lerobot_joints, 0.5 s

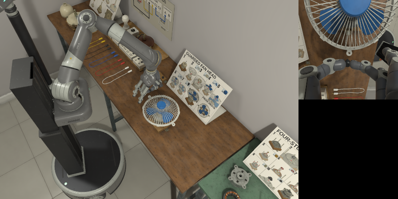R joints -60 55 -84 113 31 87 89, 529 1 192, -4 -1 -100, -94 -35 4, 8, tips 0 -18 157, 30 95 176, 0 13 159, -30 95 176. Torso joints 768. Base. Camera 291 -921 1388, 15 58 -80, 97 -25 0
{"j1.pos": -59.8, "j2.pos": 55.1, "j3.pos": -83.5, "j4.pos": 113.5, "j5.pos": 31.5, "j6.pos": 86.8, "j7.pos": 88.5, "grip.pos": 5, "thumb_x.pos": 0.0, "thumb_y.pos": -18.0, "thumb_z.pos": 157.2, "index_x.pos": 30.3, "index_y.pos": 94.6, "index_z.pos": 176.3, "middle_x.pos": 0.0, "middle_y.pos": 13.5, "middle_z.pos": 159.3, "ring_x.pos": -30.3, "ring_y.pos": 94.6, "ring_z.pos": 176.0, "t1.pos": 768.3, "forward.pos": 0.0, "left.pos": 0.0, "turn_left.pos": 0.0}

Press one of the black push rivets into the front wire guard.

{"j1.pos": -59.0, "j2.pos": 56.0, "j3.pos": -82.7, "j4.pos": 114.3, "j5.pos": 32.8, "j6.pos": 85.5, "j7.pos": 87.9, "grip.pos": 0, "thumb_x.pos": 0.0, "thumb_y.pos": -10.5, "thumb_z.pos": 153.4, "index_x.pos": 30.3, "index_y.pos": 95.4, "index_z.pos": 176.4, "middle_x.pos": 0.0, "middle_y.pos": 0.9, "middle_z.pos": 152.9, "ring_x.pos": -30.3, "ring_y.pos": 94.3, "ring_z.pos": 176.2, "t1.pos": 768.3, "forward.pos": 0.1, "left.pos": 0.0, "turn_left.pos": 0.0}
